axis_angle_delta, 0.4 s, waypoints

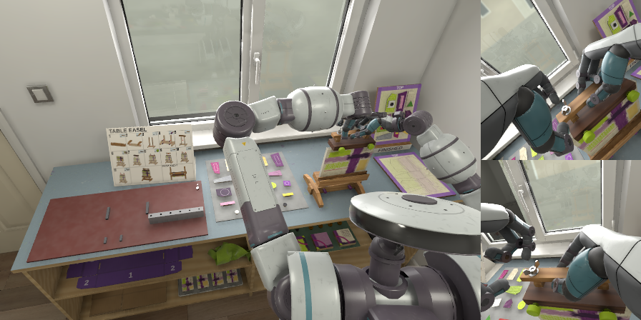R 821 -142 368, -2 71 -70, 99 11 8, 8, tips 23 38 152, 25 78 154, 9 56 79. L 785 -72 404, 13 -2 -99, -99 4 -13, 26, tips 25 -24 134, 25 -88 136, 9 -54 93. Base. Camera -215 347 1112, 75 0 -67, 2 -100 2

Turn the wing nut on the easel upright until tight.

right position: 0.0 0.0 -0.1; rotation: 0.25 -0.89 0.37 0.1; gripper: 0.0; thumb: 0.2 3.1 -1.2; index: 0.4 -3.1 -1.3; middle: 0.0 0.0 0.0
left position: 1.0 -0.2 -0.3; rotation: -0.02 0.27 0.96 12.7; gripper: 1.1; thumb: -0.1 -1.0 -0.1; index: 0.2 1.1 0.0; middle: 0.0 0.0 0.0
base: 0.0 0.0 0.0
